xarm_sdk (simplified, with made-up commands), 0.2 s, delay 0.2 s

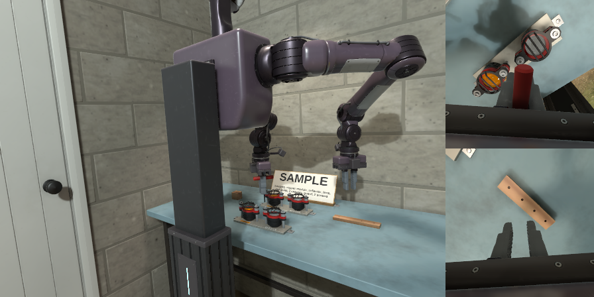R 440 -269 146, 0 0 -100, 74 -67 0, 20. L 234 -6 147, 0 0 -100, -69 -73 0, 13. Base. Camera -600 -560 439, 74 67 -11, 66 -75 -7
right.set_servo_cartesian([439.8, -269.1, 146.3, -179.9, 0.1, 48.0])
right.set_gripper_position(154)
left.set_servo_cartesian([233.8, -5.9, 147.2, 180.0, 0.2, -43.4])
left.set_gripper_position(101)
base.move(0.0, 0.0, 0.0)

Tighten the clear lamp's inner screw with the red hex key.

right.set_servo_cartesian([439.7, -269.4, 146.0, -180.0, 0.2, 48.0])
left.set_servo_cartesian([235.0, -6.6, 140.4, 180.0, 0.2, -43.5])
left.set_gripper_position(0)
base.move(-0.1, -0.1, 0.0)
